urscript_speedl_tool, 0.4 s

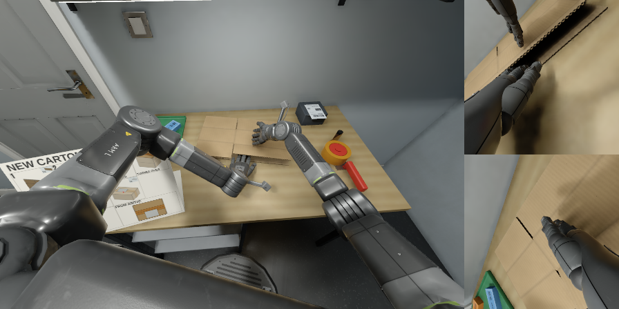R 52 532 567, -92 19 35, 36 78 51, 30, tips 55 104 74, 27 143 97, 4 153 102, -17 144 97, -40 123 85. L 45 662 384, 2 100 10, -21 10 -97, 32, tips 55 -104 74, 27 -144 97, 3 -158 95, -17 -145 97, -40 -123 85. Base. Head 14 52. Camera 644, 0 78 62, 100 0 0

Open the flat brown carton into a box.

speedl(in_tool([0.000, -0.001, 0.000, 0.00, 0.00, 0.00]), a=5) # right
rq_move(176) # right
set_thumb([0.000, 0.000, 0.000]) # right
set_index([0.000, 0.000, 0.000]) # right
set_middle([0.000, 0.000, 0.000]) # right
set_ring([0.000, -0.001, 0.002]) # right
set_little([0.000, 0.000, 0.000]) # right
speedl(in_tool([-0.001, -0.012, 0.024, 0.00, 0.00, 0.00]), a=5) # left
rq_move(169) # left
set_thumb([0.000, 0.000, 0.000]) # left
set_index([0.000, 0.000, 0.000]) # left
set_middle([0.003, 0.005, 0.011]) # left
set_ring([0.000, 0.002, 0.003]) # left
set_little([0.000, 0.000, 0.000]) # left
set_base([0.000, 0.000, 0.000])
set_head([0.00, 0.00])
